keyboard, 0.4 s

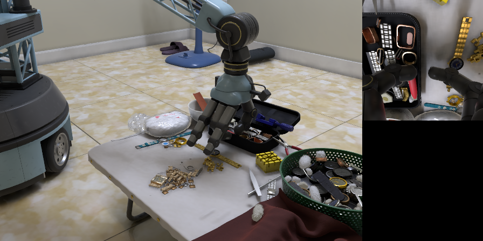R 132 440 889, 0 100 -1, -76 0 -65, 18, tips 0 -22 158, 30 122 159, 0 20 160, -30 123 159. Camera 723, -1 41 91, 100 1 0

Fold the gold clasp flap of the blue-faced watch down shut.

> a1 s1
